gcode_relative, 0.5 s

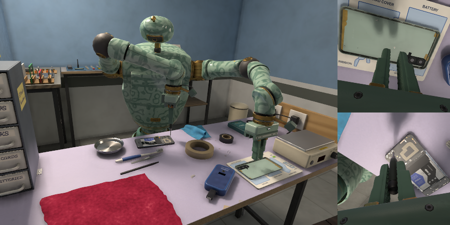R 474 58 91, 1 -1 -100, 96 -27 2, 11. L 695 342 53, 8 1 -100, 39 -92 2, 12. Base. Camera 1282 -34 419, -94 9 -34, 8 100 5

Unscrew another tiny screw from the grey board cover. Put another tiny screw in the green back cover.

T1 G91 G1 X0.3 Y0.2 Z-2.1 A0.0 B0.0 C0.0 S0.0
